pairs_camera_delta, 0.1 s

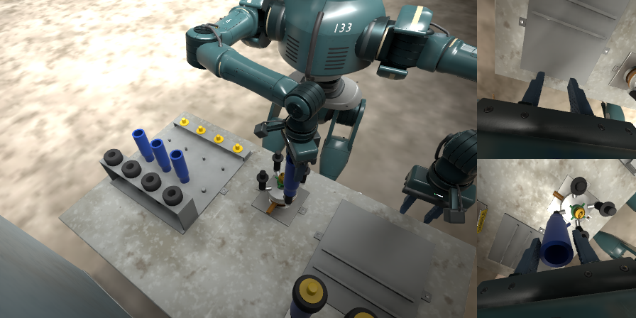R 139 21 698, 6 63 77, -20 -75 63, 53. L 405 122 634, 4 64 76, -86 -37 36, 40. Base. Camera 1537, -5 -64 -77

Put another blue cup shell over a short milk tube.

R: position x=-1 y=-8 z=-10 grip=+5 | base forward=+0 left=+0 turn_left=+0.0
